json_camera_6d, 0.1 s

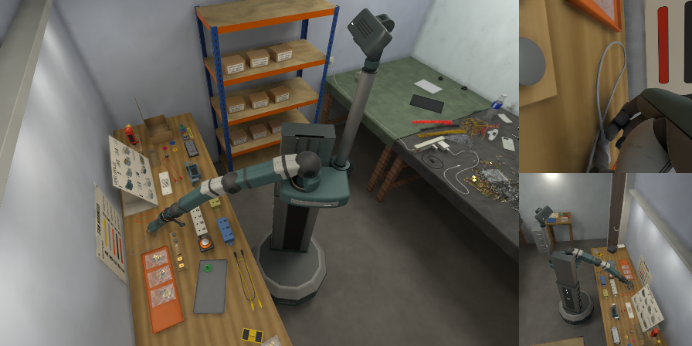R -577 293 1496, -41 18 90, -75 50 -44, 7, tips 17 31 106, 18 63 108, 7 44 74. Base. Camera 1311, 0 -67 -75
{"arm": {"position": [-0.577, 0.293, 1.496], "rotation": [0.525, 0.849, 0.065, -0.748, 0.497, -0.440], "gripper": 0.007, "thumb": [0.017, 0.031, 0.106], "index": [0.018, 0.063, 0.108], "middle": [0.007, 0.044, 0.074]}, "base": [0.000, 0.000, 0.000]}

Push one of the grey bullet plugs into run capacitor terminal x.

{"arm": {"position": [-0.577, 0.293, 1.495], "rotation": [0.523, 0.849, 0.066, -0.750, 0.496, -0.438], "gripper": 0.000, "thumb": [0.017, 0.036, 0.106], "index": [0.018, 0.058, 0.108], "middle": [0.007, 0.044, 0.074]}, "base": [0.000, 0.000, 0.000]}
